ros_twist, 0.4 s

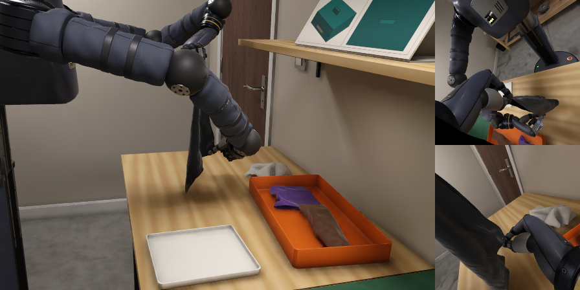R 513 56 129, -62 61 -49, 70 71 -1, 0, tips 12 43 125, 17 52 126, 7 45 63, -10 42 56, -22 42 51. L 463 65 360, 8 -15 -98, 86 51 -1, 0, tips 10 -42 124, 18 -49 125, 6 -45 62, -10 -43 56, -22 -42 51. Base. Camera 265 -1173 520, 20 94 -28, 98 -20 2

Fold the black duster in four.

right_twist: {linear: {x: 0.011, y: -0.061, z: 0.007}, angular: {x: -0.13, y: -0.11, z: -0.24}}
right_gripper: {position: 0.000}
right_thumb: {thumb_x: 0.000, thumb_y: 0.000, thumb_z: 0.000}
right_index: {index_x: 0.000, index_y: 0.000, index_z: 0.000}
right_middle: {middle_x: 0.000, middle_y: 0.000, middle_z: 0.000}
right_ring: {ring_x: 0.000, ring_y: 0.000, ring_z: 0.000}
right_little: {little_x: 0.000, little_y: 0.000, little_z: 0.000}
left_twist: {linear: {x: 0.014, y: 0.010, z: -0.008}, angular: {x: -0.05, y: 0.06, z: 0.22}}
left_gripper: {position: 0.000}
left_thumb: {thumb_x: 0.000, thumb_y: 0.000, thumb_z: 0.000}
left_index: {index_x: 0.000, index_y: 0.000, index_z: 0.000}
left_middle: {middle_x: 0.000, middle_y: 0.000, middle_z: 0.000}
left_ring: {ring_x: 0.000, ring_y: 0.000, ring_z: 0.000}
left_little: {little_x: 0.000, little_y: 0.000, little_z: 0.000}
cmd_vel: {linear: {x: 0.000, y: 0.000}, angular: {z: 0.000}}
